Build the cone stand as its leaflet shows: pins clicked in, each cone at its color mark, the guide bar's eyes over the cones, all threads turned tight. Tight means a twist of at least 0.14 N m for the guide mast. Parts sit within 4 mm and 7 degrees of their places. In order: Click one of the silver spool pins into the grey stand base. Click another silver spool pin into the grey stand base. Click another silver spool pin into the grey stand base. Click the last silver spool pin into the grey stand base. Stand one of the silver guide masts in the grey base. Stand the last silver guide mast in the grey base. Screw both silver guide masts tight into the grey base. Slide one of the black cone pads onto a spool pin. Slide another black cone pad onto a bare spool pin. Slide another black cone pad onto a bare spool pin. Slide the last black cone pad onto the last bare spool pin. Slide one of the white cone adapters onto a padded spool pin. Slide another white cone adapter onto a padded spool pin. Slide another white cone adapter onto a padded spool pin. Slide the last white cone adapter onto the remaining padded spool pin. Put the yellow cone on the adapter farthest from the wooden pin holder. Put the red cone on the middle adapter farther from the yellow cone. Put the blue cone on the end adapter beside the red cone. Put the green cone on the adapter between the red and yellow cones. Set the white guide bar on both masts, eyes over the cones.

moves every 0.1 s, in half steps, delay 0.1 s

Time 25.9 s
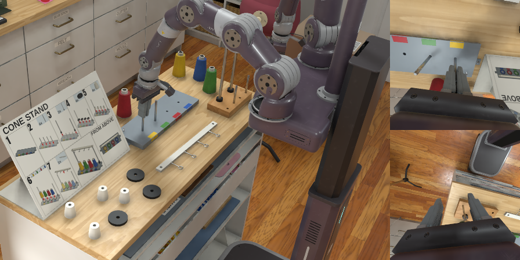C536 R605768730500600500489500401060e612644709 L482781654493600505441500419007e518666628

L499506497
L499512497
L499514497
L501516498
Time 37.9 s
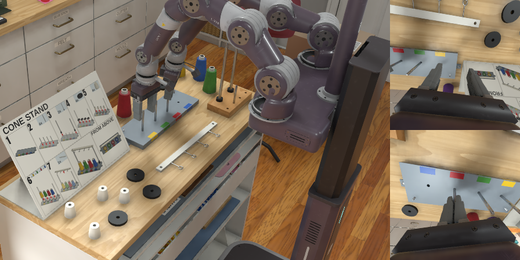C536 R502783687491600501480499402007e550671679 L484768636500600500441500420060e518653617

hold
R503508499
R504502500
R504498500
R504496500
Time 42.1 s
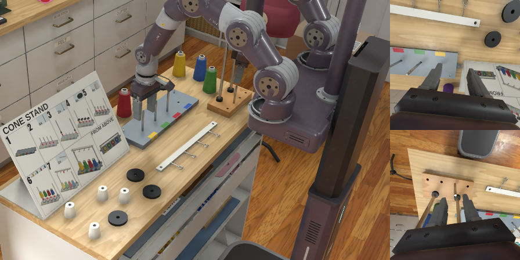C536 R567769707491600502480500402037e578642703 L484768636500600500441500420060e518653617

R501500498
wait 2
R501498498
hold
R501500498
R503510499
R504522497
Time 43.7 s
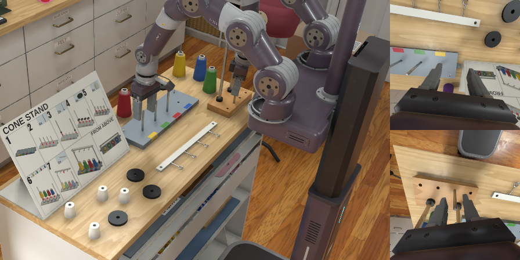C536 R567783707491600502480500402037e571656708 L484768636500600500441500420060e518653617

hold
R501498498500498500463
hold
R503498499500500500500
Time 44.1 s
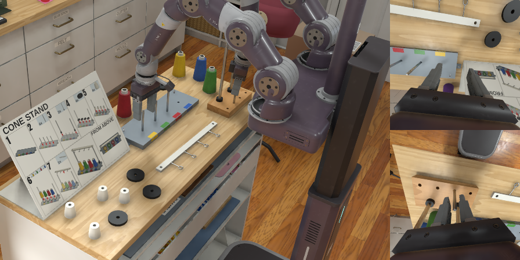C536 R567784707491600502481500402009e570656708 L484768636500600500441500420060e518653617

R503498499
hold
hold
R501482498
R503466499
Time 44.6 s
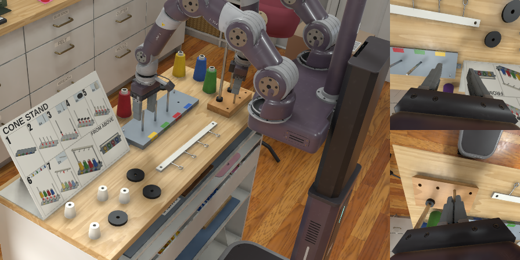C536 R567783707492600502481500402006e570656708 L484768636500600500441500420060e518653617

R503450499
R503442495
R497446479
R494456457500502500500
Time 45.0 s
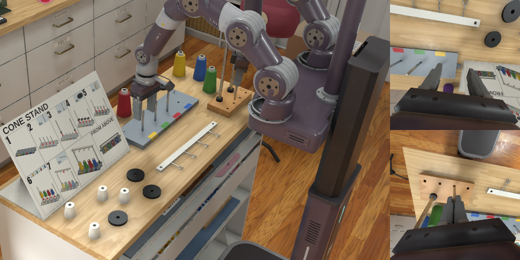C536 R567773706491600502480500402006e575647704 L484768636500600500441500420060e518653617

R482464436500504500500
R470470425500506500500
R453480437
R441490458497504501500
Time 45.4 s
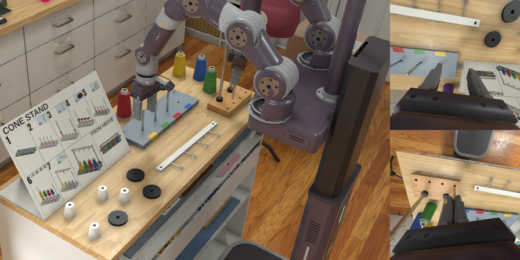C536 R562766693492600503478501403006e574639691 L484768636500600500441500420060e518653617

R446498483497504501500
R453502500499504502500
R458504508e477510502
R461504508499502502500e476510504 Le496498500
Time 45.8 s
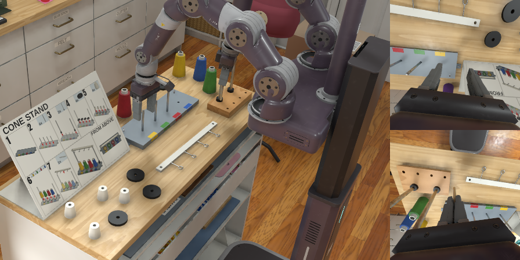C536 R551765690492600503475500403006e571639685 L484768636500600500441500420060e518653617

R455504509499502502500e483514503
R433508519499504502500e481526506
R410510530499504502500
R399514538
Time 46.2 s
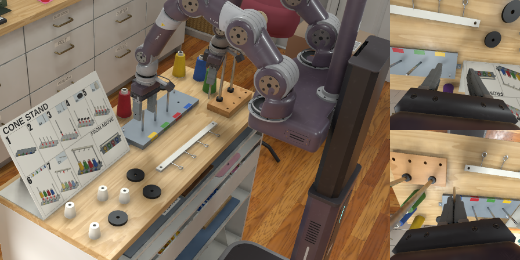C536 R538767694492600502473500404006e566643685 L484768636500600500441500420060e518653617

R400516540
R413516538
R431516528
R453518519
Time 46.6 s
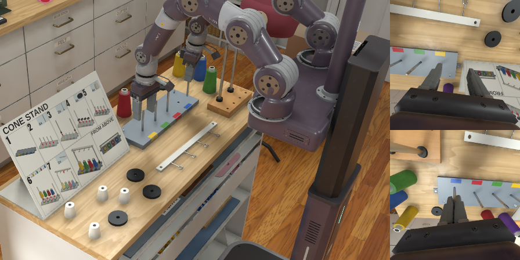C536 R518771701492600502472500404006e560653688 L483768636500600500441500420060e518653617

R474514512
R491508505
hold
hold
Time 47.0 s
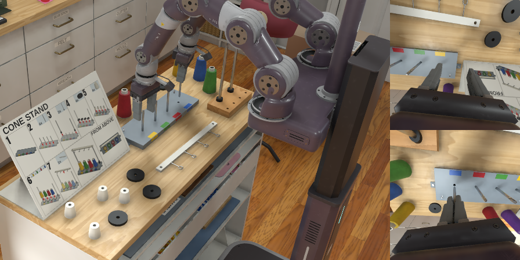C536 R513774704491600502472500404007e557659690 L484768636500600500441500420060e518653617

hold
hold
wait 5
R502510501
R502522501
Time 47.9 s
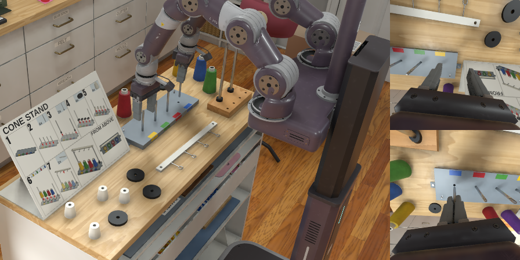C536 R513774703491600502472500404007e557659690 L484768636500600500441500420060e518653617

R500526500
R501524498
R503520499
R503516499
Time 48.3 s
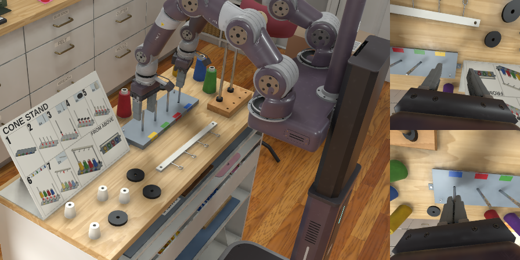C536 R513780703491600502472500404007e555663690 L484768636500600500441500420060e518653617

hold
R503502499
R503500499
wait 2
R503506499
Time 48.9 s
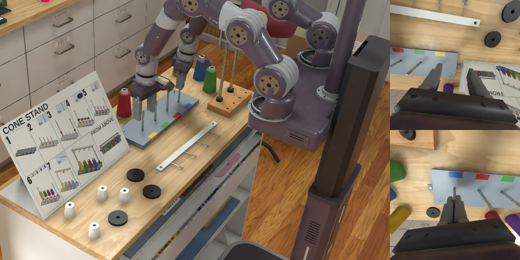C536 R513781704491600503472500404007e554665690 L484768636500600500441500420060e518653617

R503512499
R503514499
R503514499
R503514499
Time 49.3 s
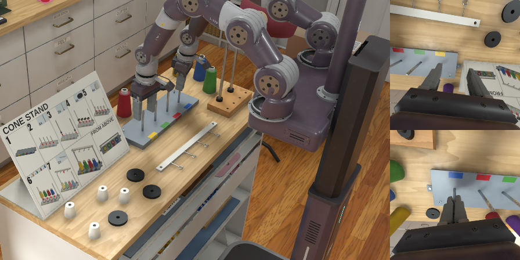C536 R513783704491600503472500404007e554666691 L484768636500600500441500420060e518653617

R503514499
R503510499
hold
R503512499
hold
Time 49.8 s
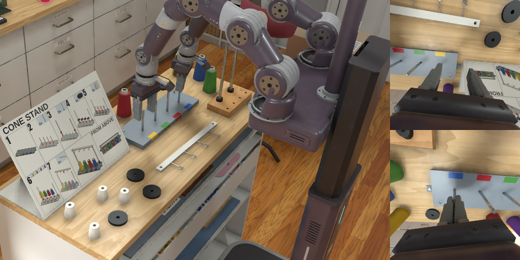C536 R513784704491600503472500404007e554668691 L484768636500600500441500420060e518653617

hold
R503514499
R503516499
R503518499
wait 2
R504512500
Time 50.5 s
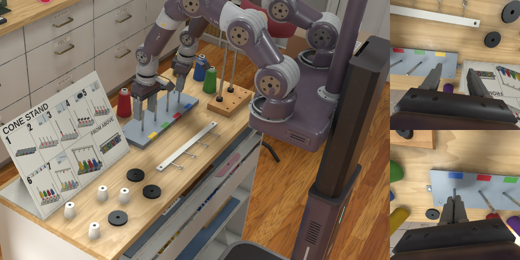C536 R513784704491600503472500404007e553668691 L484768636500600500441500420060e518653617

R504504500499500502500
R503500499
R503496499
hold
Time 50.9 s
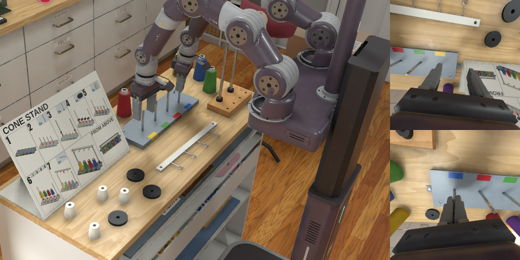C536 R513784704491600502472500404007e554667691 L483768636500600500441500420060e518653617

hold
R503498499
R503500499500500500515
hold
